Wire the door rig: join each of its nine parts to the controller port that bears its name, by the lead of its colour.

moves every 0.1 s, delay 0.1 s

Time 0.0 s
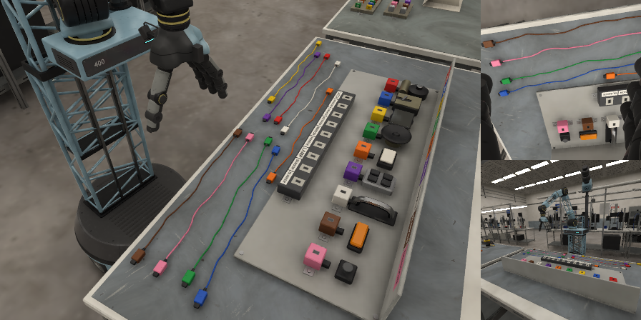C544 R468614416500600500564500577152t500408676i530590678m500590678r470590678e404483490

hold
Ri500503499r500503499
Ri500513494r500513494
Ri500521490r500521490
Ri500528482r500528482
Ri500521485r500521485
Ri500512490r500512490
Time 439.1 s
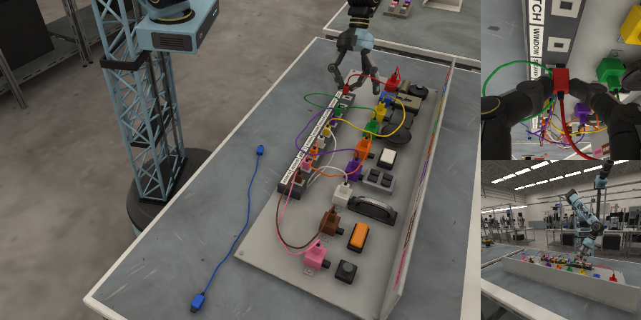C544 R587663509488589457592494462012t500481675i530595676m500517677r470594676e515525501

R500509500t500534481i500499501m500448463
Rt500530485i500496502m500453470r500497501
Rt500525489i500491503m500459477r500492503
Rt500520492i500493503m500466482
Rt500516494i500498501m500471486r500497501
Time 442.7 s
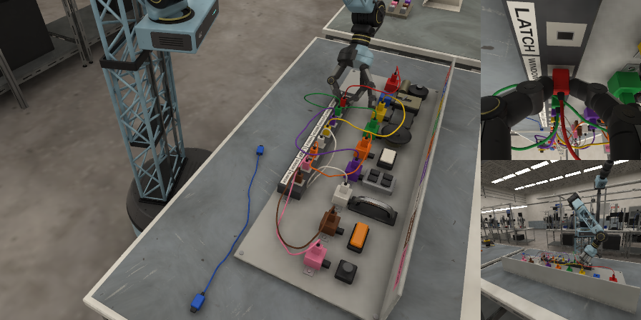C544 R587674509478583449589496455012t500481675i530595676m500517677r470594676e528537505

hold
hold
Rt500516492i500492502m500467482r500492502
Rt500478499m500511499r500491502
R500502500t500480498i500491502m500510498r500491502
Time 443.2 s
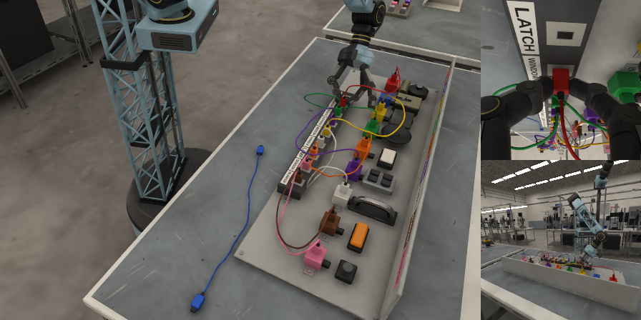C544 R587674509478583449589496455012t500481675i530593676m500517677r470593676e528536505

Rt500481497i500488503m500510498r500491501
Rt500490499i500484504m500510500r500491501
Rt500502501i500480505m500502502r500491501
Rt500506503i500485503m500499503r500491500
Ri500492500r500492500
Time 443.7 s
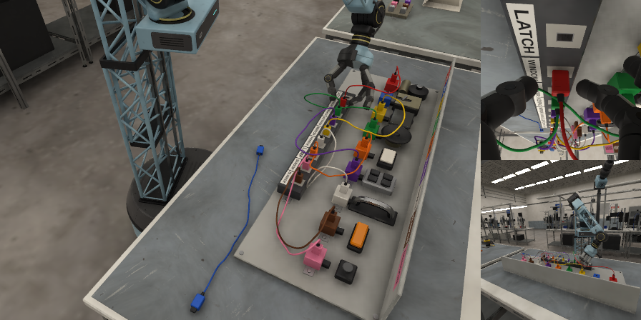C544 R587675509478583449589496455042t500463673i530575680m500528676r470577679e528536505

Ri500496498m500497501r500492499
Ri500497498r500494499
Ri500497498
hold
R500498500
R501490502
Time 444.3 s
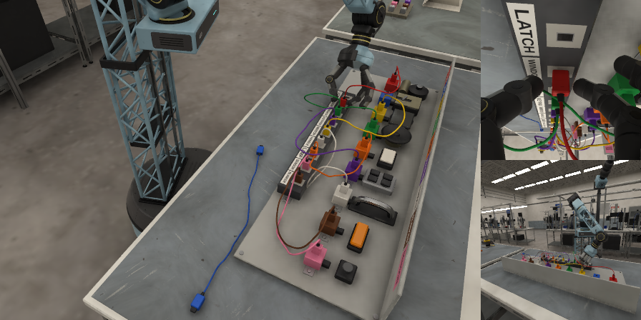C544 R587674509477583450589497455034t500468675i530567678m500525678r470566678e528537505

R502478504
R504460508e487478506
R506447511500501500500e483473508
R507440513500503498500e481469511
R506439514499506497500e481468515
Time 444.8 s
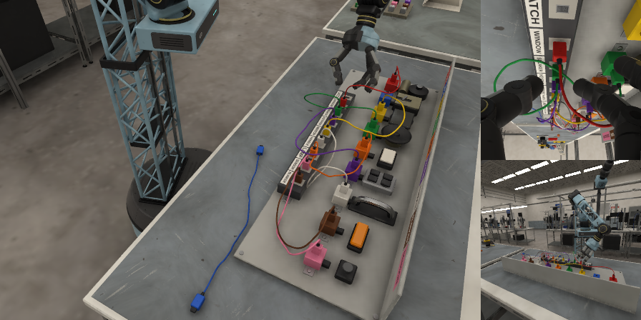C544 R589657513478584450589496454034t500468675i530566678m500524678r470566678e524528508

R505439516498509496500e482469517
R502442514498511494500e480470517
R488457493497514491500e472470507
R472475467496518490500e463472497
R464491449496521488500e461476491
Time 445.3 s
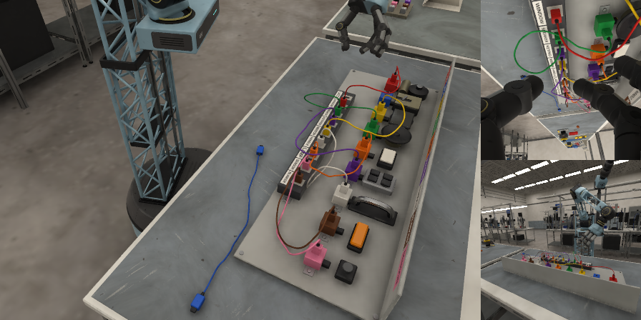C544 R590631518479584451580486442034t500468675i530567678m500524678r470566678e512512515

R464500446496523487500e463479491
R465503448496524486500e466482492
R465504448496524486500e468485493
R466504446496524486500e470487494
R466504447496524487500e472489494
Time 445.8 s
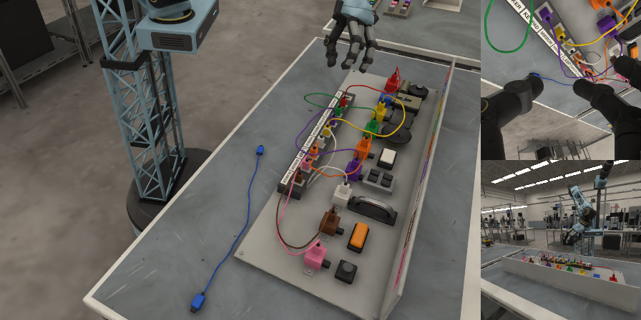C544 R571630491479586453545466417034t500468675i530567678m500524678r470566678e493501511

R466503448496524487500e473490495
R465504447495524487500e475491495
R465503447495524487500e476493495
R466504448496524487500e478495493
R466504448496524487500e479496493
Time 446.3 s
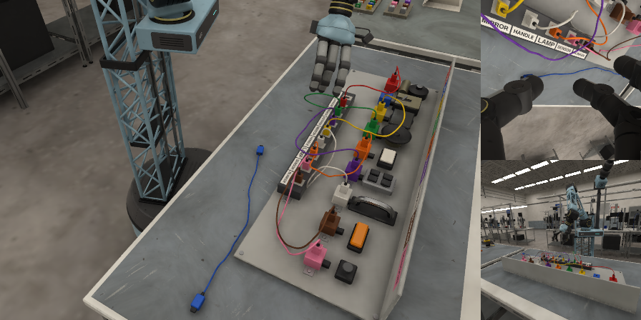C544 R552632461480588456492454412034t500468675i530567678m500524678r470566678e480497508

R465504447496524487500e481497492
R465504447496524487500e482499491
R466503447496524487500e483501489
R466504448496524488500e484503487
R466504448496525488500e486504486
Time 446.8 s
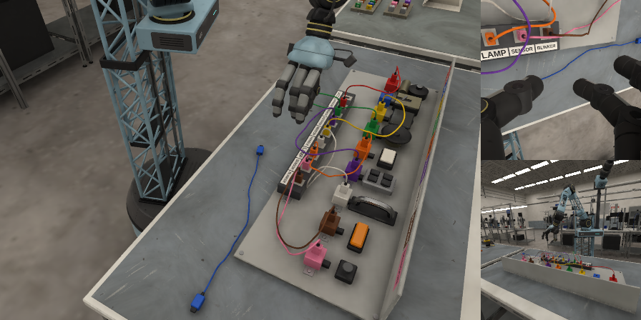C544 R535634434482589459446456428034t500468675i530567678m500524678r470566678e470496503

R466504448496525488500e487506485
R466503448496525488500e487507485
R465504448496525488500e487509483
R465505448496525488500e487510481
R465505447496525489500e488512480
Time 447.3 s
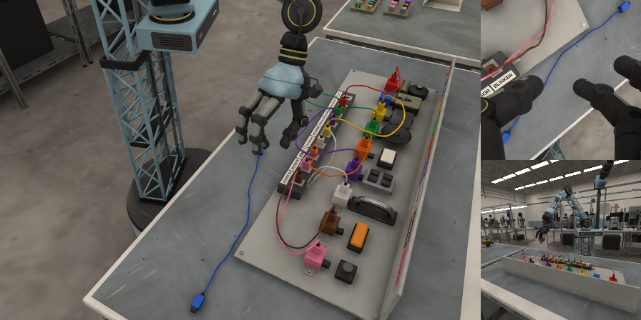C544 R517637407483591462412468464034t500468675i530567678m500524678r470566678e463500495

R465506447496525489500e488514479
R466509448496525489500e489517477
R467514450496525489500e490520475
R468520451496523490500e492524472
R469526452497521491500
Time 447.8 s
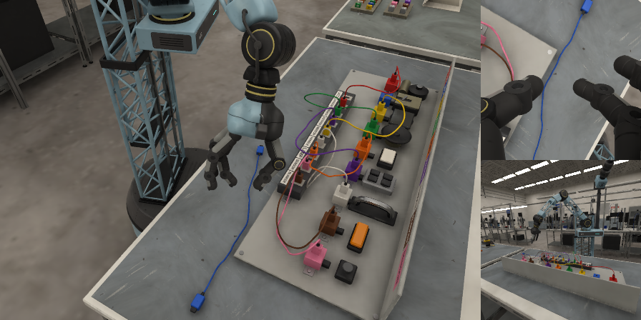C544 R500642380484592464401486509034t500468675i530567678m500524678r470566678e457508482

R471533455497518492500
R473539458498515493500
R475543461498511495500e495538468
R476546464498507497500e494541469
R479544468498504499500e495540473
